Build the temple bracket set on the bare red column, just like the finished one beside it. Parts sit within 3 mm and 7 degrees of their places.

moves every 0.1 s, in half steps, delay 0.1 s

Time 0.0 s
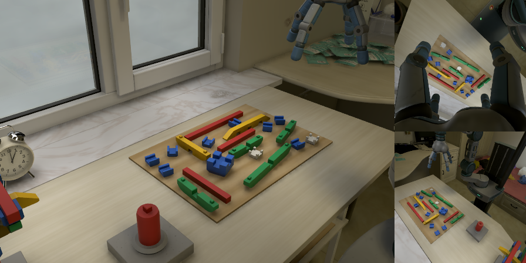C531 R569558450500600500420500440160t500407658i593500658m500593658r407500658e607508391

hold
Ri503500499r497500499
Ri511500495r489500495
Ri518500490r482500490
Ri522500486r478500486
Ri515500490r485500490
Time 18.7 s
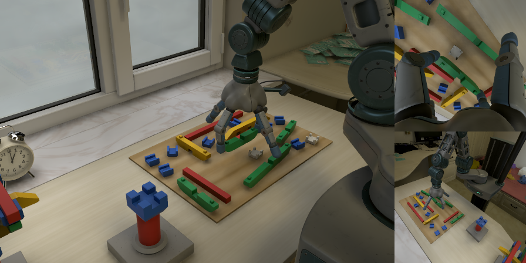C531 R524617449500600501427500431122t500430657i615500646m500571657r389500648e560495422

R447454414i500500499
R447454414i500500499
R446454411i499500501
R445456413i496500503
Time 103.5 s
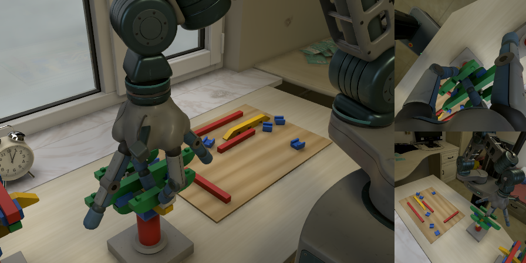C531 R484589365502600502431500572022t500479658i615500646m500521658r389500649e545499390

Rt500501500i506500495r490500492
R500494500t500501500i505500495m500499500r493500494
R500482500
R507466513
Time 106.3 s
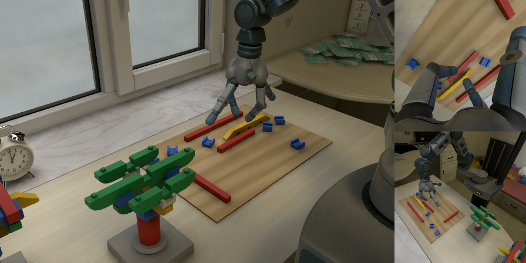C531 R532613475497600496432501573024t500479657i624500638m500522657r376500638e574507437

R536536588
R533536577e508548548
R525536562e507542538
R518530542501500503500
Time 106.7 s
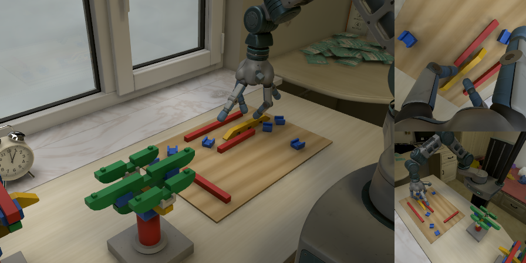C531 R539621493497600496432501573024t500479657i624500638m500522657r376500638e575516447

R507524520
R503516506
hold
hold
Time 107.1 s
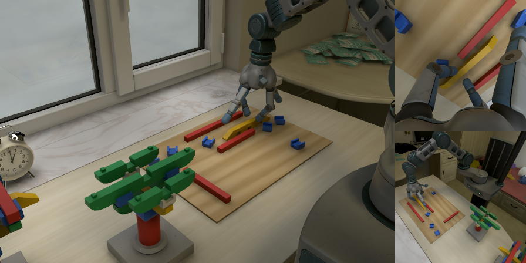C531 R541626497496600496432500573024t500479657i624500638m500522657r376500638e575519450

hold
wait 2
R497506501
R497512501500502500500
R497518501
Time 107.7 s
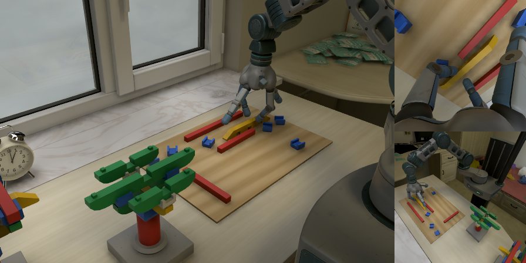C531 R541627497496600496432500574024t500479657i624500638m500522657r376500638e575520450

R500522500
R500518500
R500512500
hold
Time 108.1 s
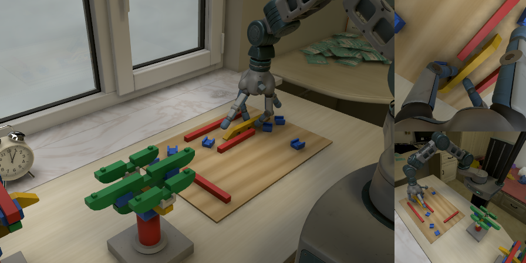C531 R541631497496600496433500574024t500479657i624500638m500522657r376500638e574522451

hold
Rt500505500m500495500
hold
Rt500505500m500495500
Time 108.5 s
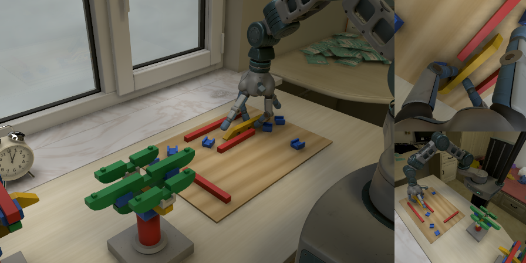C531 R541631497496600496433500574019t500481657i624500638m500519658r376500638e574522451

Rt500505500m500495500
Rt500501499m500498499
Rt500503498i498500502m500494497r502500502
Ri495500504r505500505
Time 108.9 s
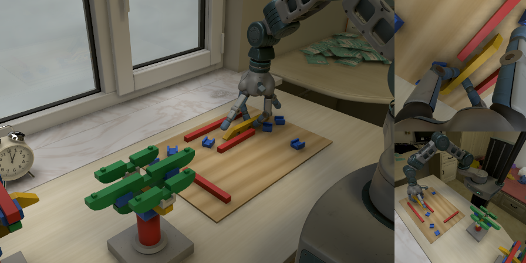C531 R541631497496600496433500574013t500484657i624500639m500516658r376500638e574522451

Rt500505498i494500506m500493497r507500506
Ri493500505r506500505
Ri493500505r505500504
Ri494500504r505500504
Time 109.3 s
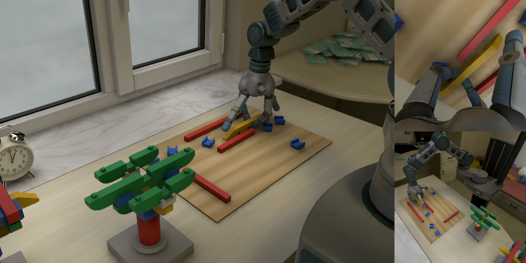C531 R541631497496600496433500574012t500485657i616500645m500516658r383500644e574522451

R500498500i493500505r505500504
R500488500
R500472500i495500503r501500500
R500446500i497500502r498500499
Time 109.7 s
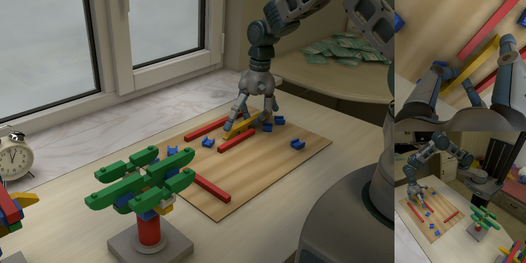C531 R541629498496600496433500574012t500485657i609500649m500516658r388500648e574521451

R498426495500502500500r499500499
R486426467500510500500r503500502
R470438438498518499500t500503499r502500501
R462450420498524499500r503500502
